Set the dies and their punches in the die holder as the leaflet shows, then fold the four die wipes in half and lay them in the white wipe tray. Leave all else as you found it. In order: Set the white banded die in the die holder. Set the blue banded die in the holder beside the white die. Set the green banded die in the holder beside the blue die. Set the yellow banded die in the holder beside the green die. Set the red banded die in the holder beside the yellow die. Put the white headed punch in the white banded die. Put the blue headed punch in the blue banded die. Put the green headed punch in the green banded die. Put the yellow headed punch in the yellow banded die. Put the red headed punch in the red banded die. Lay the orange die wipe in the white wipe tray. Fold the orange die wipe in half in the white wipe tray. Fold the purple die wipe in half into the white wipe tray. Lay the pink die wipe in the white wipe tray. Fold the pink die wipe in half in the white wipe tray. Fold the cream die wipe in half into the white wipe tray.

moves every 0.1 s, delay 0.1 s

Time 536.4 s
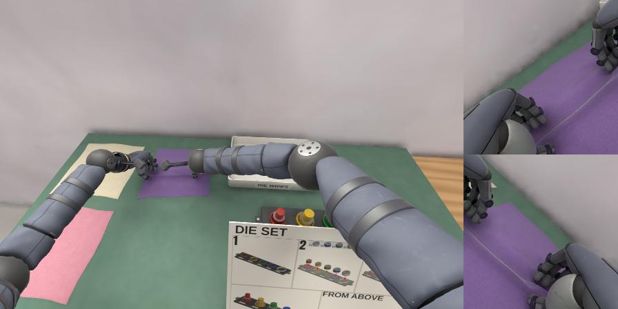C547 R466659373490599503480495598020t515529625i521564625m504564625r487565622l472567609e541577313 L424659372514599501481503402029t515475625i521431626m504431625r487431622l473429609e394607271 E500548

R500503500e500507498 L501502500
Re500504499 L501501500
hold
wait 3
R500501500 L500501500
R500502500 L500502500
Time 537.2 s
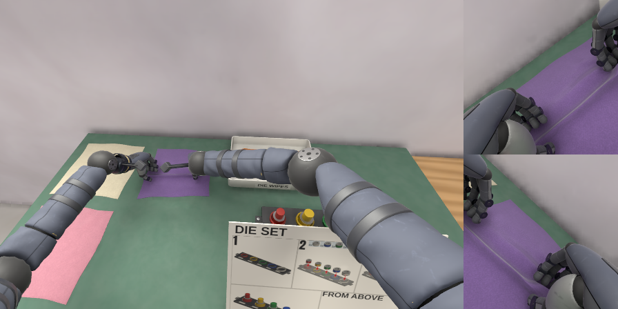C547 R466660373490599503480495598020t515529625i521564625m504564625r487565622l472567609e541579313 L424660373514599501481503402029t515475625i521431626m504431625r487431622l473429609e394607271 E500548

R500503500t500501500
R500504500t500503499i500499500m500499500r500495500l501495500 L500503500t500498499i500503499r500504500l500505500
Rt501510497i500495499m500497499r500494500l501494500 Lt501488497i500508498m500503499r500506500l500506500
Rt502517495i500492498m500496498 Lt502479494i500513497m500505499
Rt502519494i500492497m500496498 Lt503472490i499515496m500508498
